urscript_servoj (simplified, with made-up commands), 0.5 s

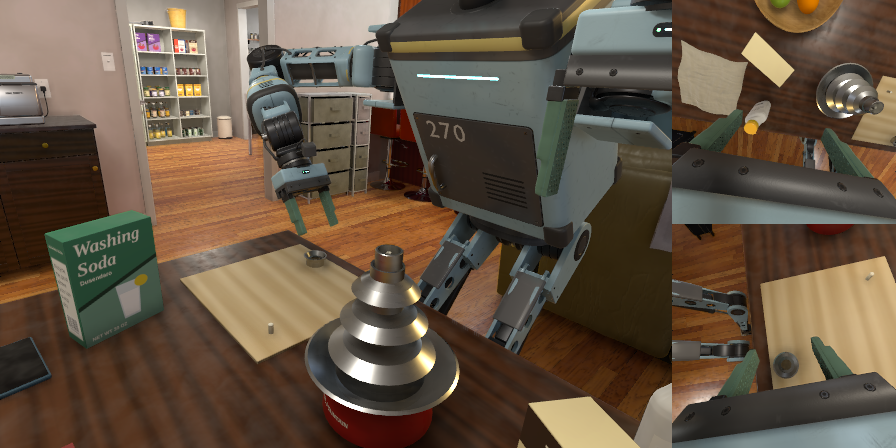R joints 123 64 -120 133 89 -39 146, 349 -164 106, -4 55 -84, 100 8 0, 73. L joints 138 69 -89 107 101 -104 39, 463 386 327, 0 0 -100, 0 -100 0, 110. Torso joints 347. Camera 798 474 407, -57 -74 -36, -79 61 3
right: servoj([2.1406, 1.1121, -2.0923, 2.3142, 1.5571, -0.6816, 2.5504])
right: rq_move(85)
left: servoj([2.4086, 1.2023, -1.5523, 1.8661, 1.7611, -1.8168, 0.6892])
left: rq_move(0)
set_torso([0.347])

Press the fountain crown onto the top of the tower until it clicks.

right: servoj([2.0884, 1.1518, -2.1205, 2.2978, 1.5211, -0.6578, 2.4927])
left: servoj([2.4098, 1.2018, -1.5515, 1.8664, 1.7615, -1.8183, 0.6900])
